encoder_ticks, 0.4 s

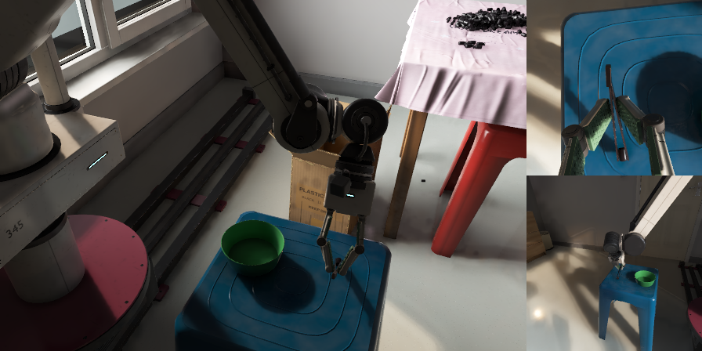R joints -13 50 147 -32 95 -83, 688 23 538, 3 -53 -85, -100 -8 1, 8. Torso joints 37. Base. Camera 741 -491 1097, -28 76 -59, 94 34 0
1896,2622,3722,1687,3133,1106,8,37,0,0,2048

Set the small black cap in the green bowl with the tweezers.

1890,2529,3709,1687,3136,1111,8,37,0,0,2048
